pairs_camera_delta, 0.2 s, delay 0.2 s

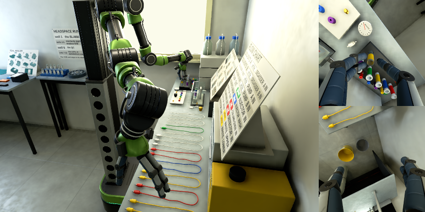R -52 207 541, 16 97 19, 85 -4 -53, 126, tips 0 -75 146, 12 74 147, -12 74 147. L 202 -245 1851, 3 88 47, -49 -39 78, 24, tips 0 21 145, 12 -20 146, -12 -20 146. Base. Camera 757, -3 -88 -47

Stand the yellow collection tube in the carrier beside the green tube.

R: position x=+0 y=+0 z=+0 | L: position x=+0 y=+0 z=+0 grip=-12 thumb thumb_x=+0 thumb_y=-8 thumb_z=+0 index index_x=+0 index_y=+6 index_z=+0 middle middle_x=+0 middle_y=+6 middle_z=+0 | base forward=+0 left=+0 turn_left=+0.0
